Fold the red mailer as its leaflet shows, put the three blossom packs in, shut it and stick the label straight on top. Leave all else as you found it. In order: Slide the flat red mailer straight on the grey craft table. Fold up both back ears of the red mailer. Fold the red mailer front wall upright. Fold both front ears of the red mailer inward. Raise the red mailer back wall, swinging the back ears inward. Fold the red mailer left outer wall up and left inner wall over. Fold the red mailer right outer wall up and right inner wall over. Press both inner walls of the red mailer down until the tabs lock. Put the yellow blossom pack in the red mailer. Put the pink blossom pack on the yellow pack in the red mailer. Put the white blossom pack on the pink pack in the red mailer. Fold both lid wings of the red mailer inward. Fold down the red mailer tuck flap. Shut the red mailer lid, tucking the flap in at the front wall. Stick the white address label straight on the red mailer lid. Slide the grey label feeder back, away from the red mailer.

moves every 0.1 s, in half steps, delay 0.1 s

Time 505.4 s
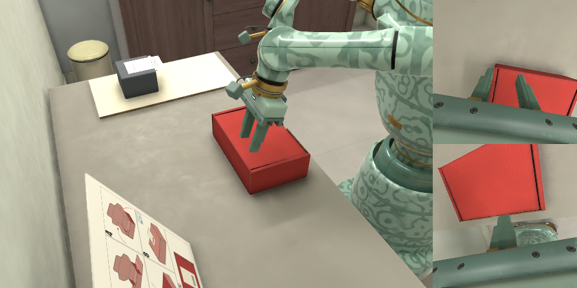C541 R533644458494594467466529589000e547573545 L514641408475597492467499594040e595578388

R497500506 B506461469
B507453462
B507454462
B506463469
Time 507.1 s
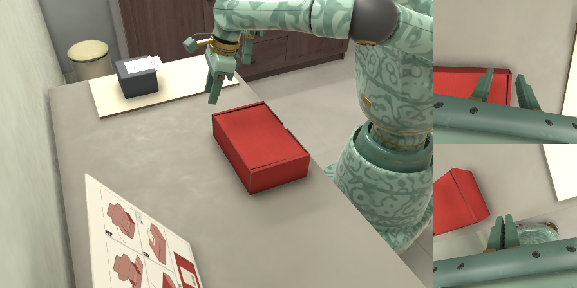C541 R516644500489593466481532593010e545574586 L494640451475597495479500598040e571577420

R412486566453526501505 L569474383501484494500
R396486578445530502500 L573472375501482494500
R391484583443532502504 L567474386501484494500
R394484580445532502500 L548484422501488494500
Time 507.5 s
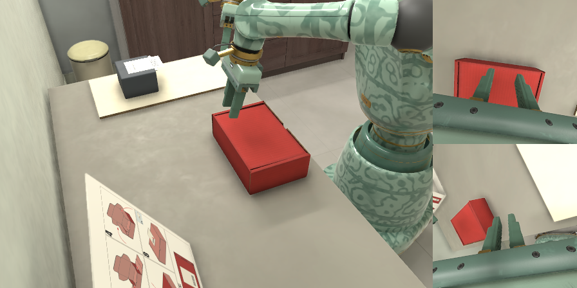C541 R499642513480578441496560580013e548587607 L507635428478597494469499595037e584573403

R396486576449530503505 L526490457
R394486580447532502500 L511496481
R389484583443532502504
R391484581443532504500
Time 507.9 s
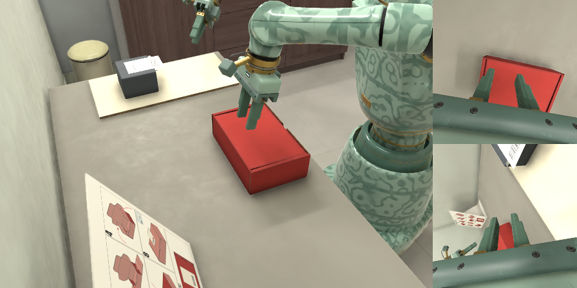C541 R473639533460546421512588546026e554609619 L513633417480598493464499593037e592572396

R400486575449530503504
R425488556459524502500
R450490535471518502500
R476492515484510502500
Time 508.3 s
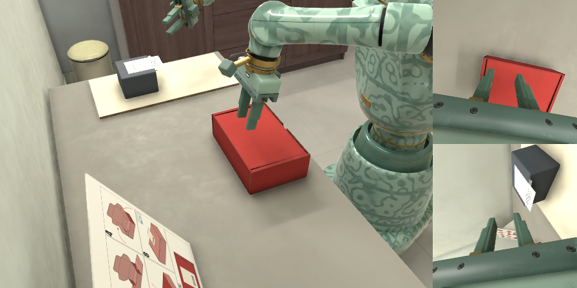C541 R455637547445521419517598514030e553620618 L513633417481598493464500593037e591572396

hold
hold
hold
hold
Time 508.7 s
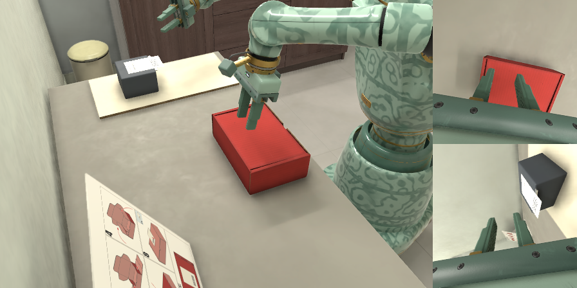C541 R452636549441515421517598506030e553623617 L513633417481598493464500593037e591572396

hold
hold
R502498498
hold
hold
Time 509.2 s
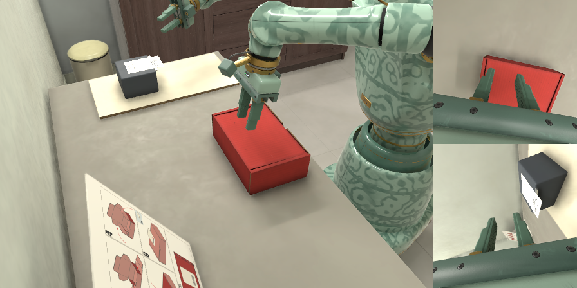C541 R452636548441515420517598506030e553623616 L513633417481598493464500593037e591572396

hold
R503520490
R505544479
R503566466500502500500
R500574460
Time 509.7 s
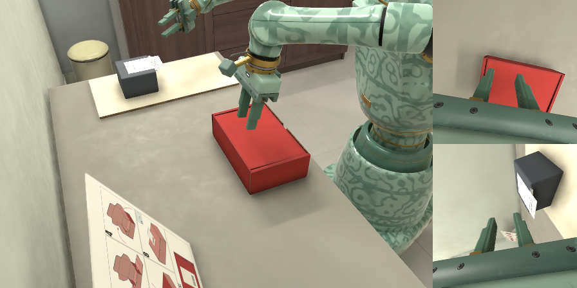C541 R453641546441515420516598506030e553625615 L513633417481598493464500593037e591572396

R492566456
R482550457
R476532458
R473516462500502500495
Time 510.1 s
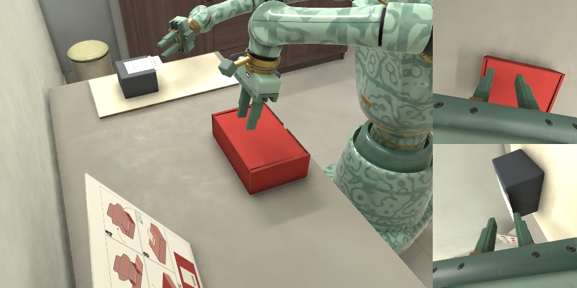C541 R450656536441515421517598506030e548635605 L513633417481598493464500593037e591572396

R476506468
R483502477500500500475
R492500489
hold
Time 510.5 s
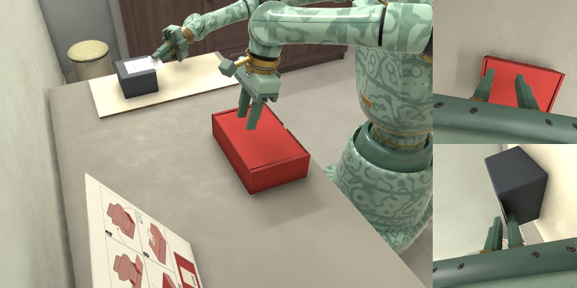C541 R446658530441515421516598506003e545636598 L513633417481598493464500593037e591572396

hold
hold
hold
R500496498
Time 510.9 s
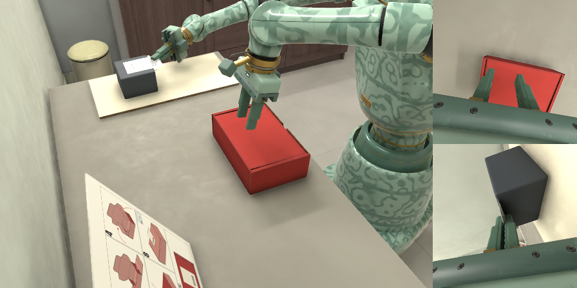C541 R446658530441514421515599506003e545636598 L513633417481598493464500593037e591572396

R500492498
R498486498
R499474496
R497460495
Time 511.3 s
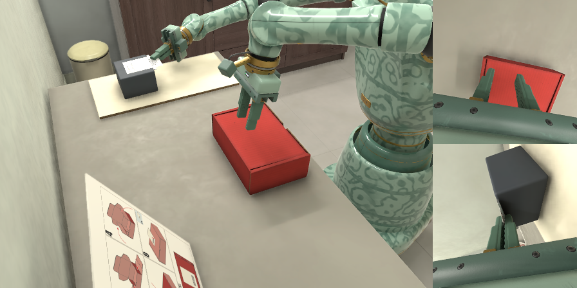C541 R445657530441515421516598506003e545636598 L513633417481598493464500593037e591572396

R497446495
R500434498
R504420503
R506410503
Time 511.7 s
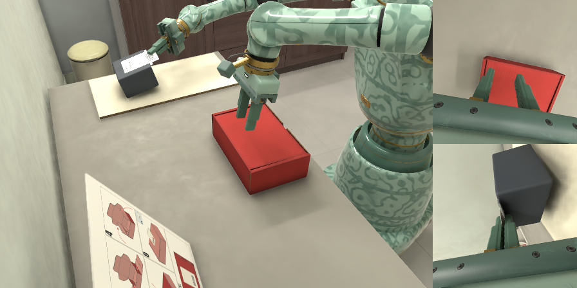C541 R444651529442521422523597510003e543629599 L513634417481598493464500593037e591572396

R511414495
R518438490
R529460480
R545474468
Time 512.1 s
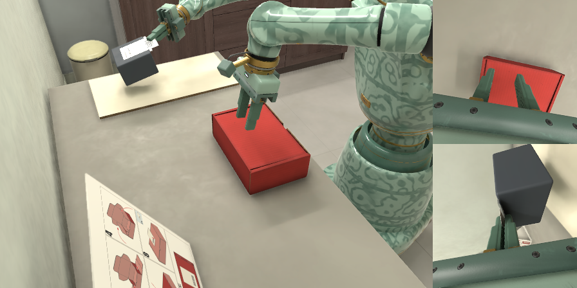C541 R446640528441520422521597509003e544621604 L513634417481598493464500593037e591572396

R569478445 L506496501
R584478425
R599478403
R611478389
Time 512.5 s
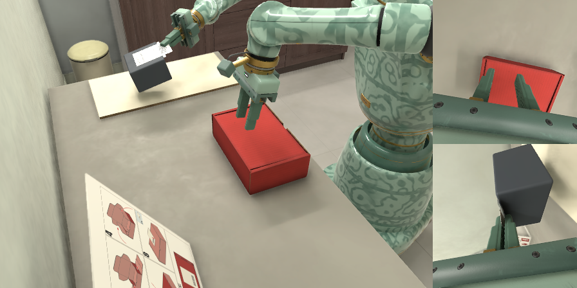C541 R458641518440520423521597509003e546617608 L513633417481598493464500593037e591572396

R623476376e485484476
R630474369
R633476364
R633478366490492513500
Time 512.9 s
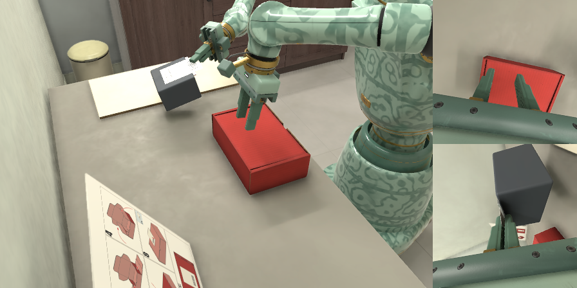C541 R483642494439521423522597510003e542607602 L513633417481598493464500593037e591572396

R626478371e468530413
R620480380490494511500e472532399
R611482389e481538396
R602484397e489544397
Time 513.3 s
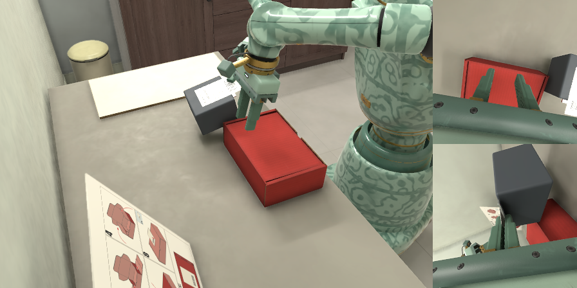C541 R509642467441522422522597510003e535608582 L513634417481598493464500593037e591572396

R585480413490496513500e497540407
R573482430e503536422
R552482451e506528444
R535482471e505522464
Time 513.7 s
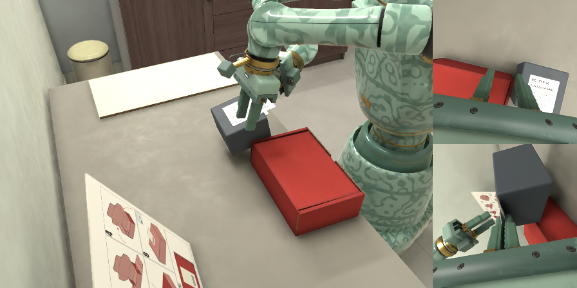C541 R526642449442521421521597510003e534614561 L513634417481598493464500593037e591572396

R516482488
hold
hold
hold
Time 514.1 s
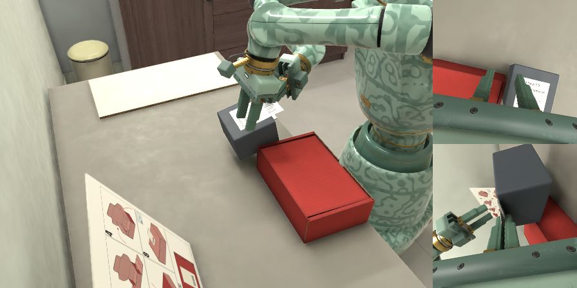C541 R529642446442521421521597510003e535616556 L513634417481598493464500593037e591572396

hold
L506494503
hold
L506494503
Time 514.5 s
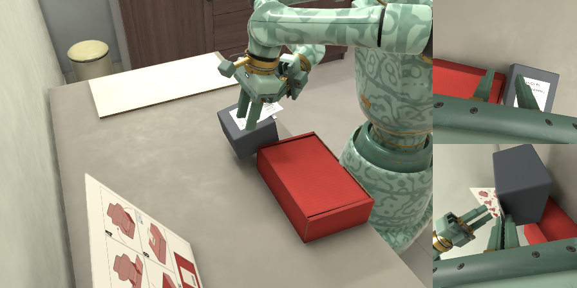C541 R529642446442521421521597510003e535616556 L513633417481598493464500593037e591572396

hold
hold
R497486508 L526496473e522516471
R488488514492498513500 L551494439e553528443
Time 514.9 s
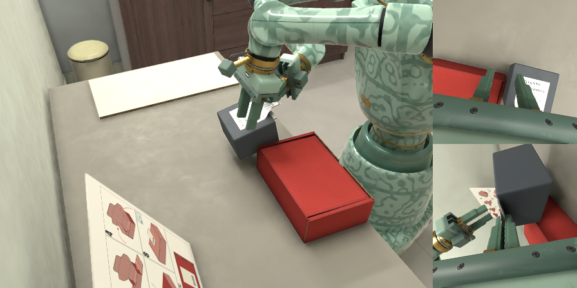C541 R529642446442521421521597510003e535616556 L513633416481598493464500593037e592572396

R478492523492498513500 L581496401500502500500e586540423
R473494531492498513500 L598496379e606550420
R464498539492498513500 L598496379498504500500e607562431
R457496544492500515500 L588496395e590558450
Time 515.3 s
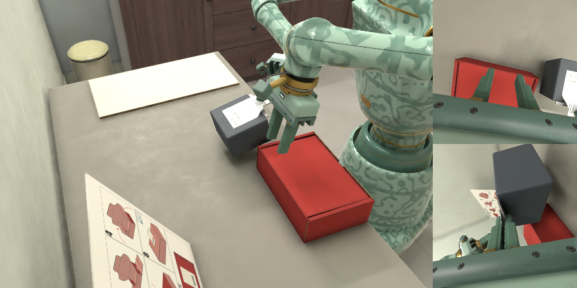C541 R523644452445520419520597510003e534615563 L530633394480598493465499594037e608580381

R448502555490502515500 L558498436e552540473
R441504562490504515500 L526496473
R436504566492502515500 L509496495
R434498567494504515500e511512562 L504496501
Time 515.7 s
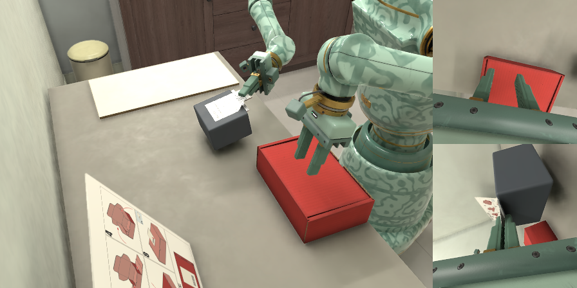C541 R511648463445517418518598508003e534616575 L540633382480598493466500594037e621589374

R436488566492504515500e513508561 L506496501500500500500
R438486566492502515500e516514559
R434484567e518516557
R429484571e520522555
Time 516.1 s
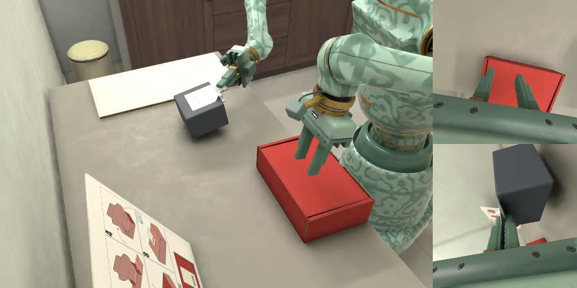C541 R497650477445516418516598508003e537615588 L540633382480598493466500594037e621589374

R427482574492504513500e523530552
R427482574e525542548
R427480574492504515500e528554544
R429480573e529572535
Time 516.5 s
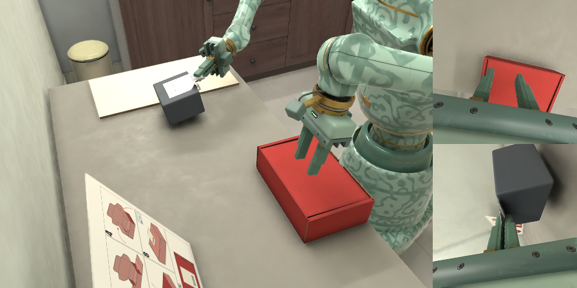C541 R480650493445515418516598508003e541617599 L540633382481598493466500594037e621589374

R436478566
R443478558
R445474559
R445476561
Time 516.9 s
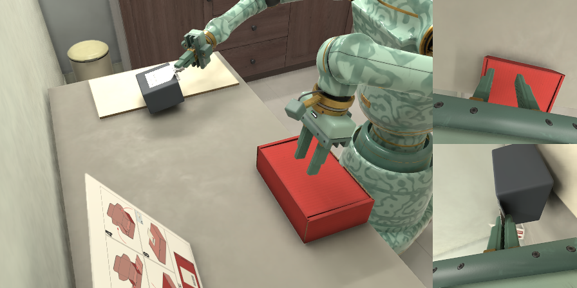C541 R466651507444516418516598508003e546631604 L540633382481598493466500594037e621589374

R445472559
R455498548495500507500
R451500545
R453500546
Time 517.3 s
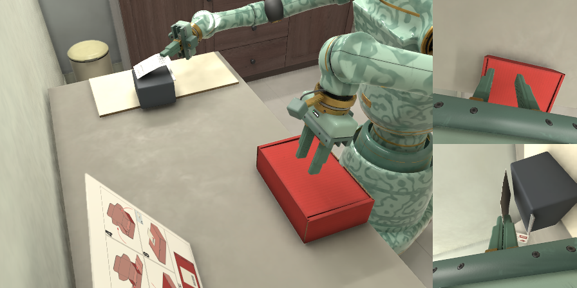C541 R454648519443510418510599505000e549644599 L540633382480598493466500594037e621589374

R457498544498502502500
R460498539
R467500530 L500498500
R481502518
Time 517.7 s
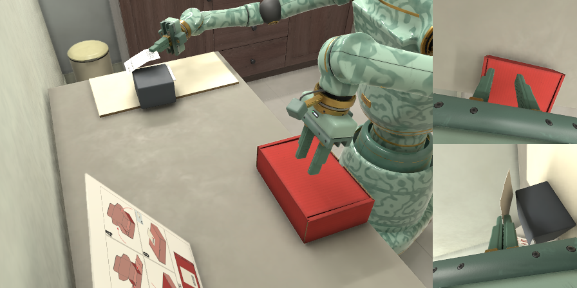C541 R445649528443509418510599504000e546643593 L540633382480598493466500594037e621589374

R493504509
R497510504
R502514502
R506514503500500502500
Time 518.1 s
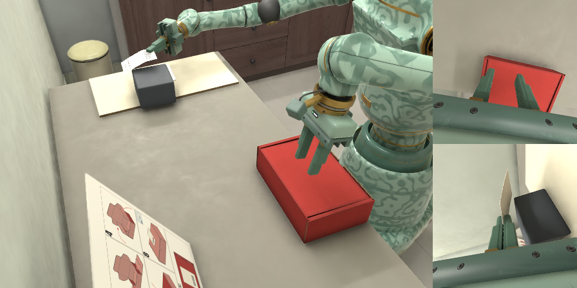C541 R443651530443509419510599504000e545642591 L540633382480598493466500594037e621589374

R508514503499500504500
R510514503497500504500
R509514505497500504500
R509514505497500506500
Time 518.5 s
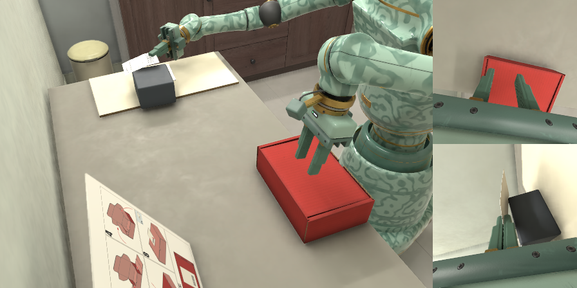C541 R444655530443507418508600503000e546645591 L540633382480598493466500594037e621589374

R508510503499500504514
R508510501500500502500
R504504501500500502511
R502500500
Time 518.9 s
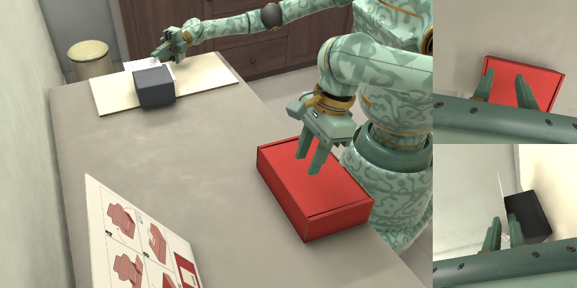C541 R446657531442505418505600502020e548647591 L540633382480598493466500594037e621589374

R502498500500500500506
hold
hold
hold
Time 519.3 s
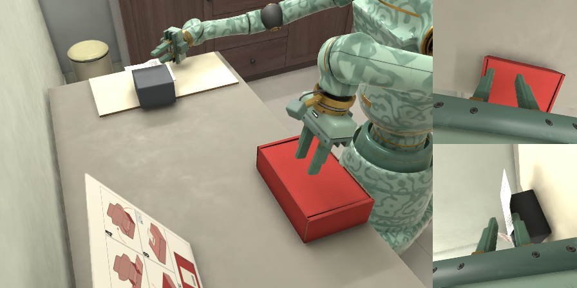C541 R446657531442505418505600502026e548648591 L540633382480598493466500594037e621589374

hold
hold
R500496502 L500500500
hold
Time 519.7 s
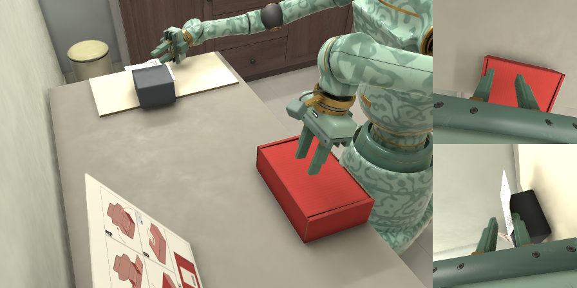C541 R446657531442505418505600502026e548648591 L540633382480598493466500594037e621589374

R500498502 L500500500
hold
hold
R502498500500500500474
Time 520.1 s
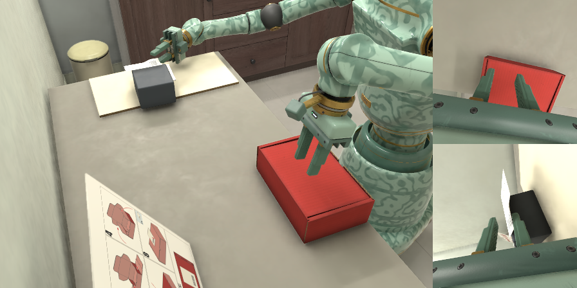C541 R446657531442505418505600502026e548647591 L540633382480598493466500594037e621589374

hold
hold
hold
hold
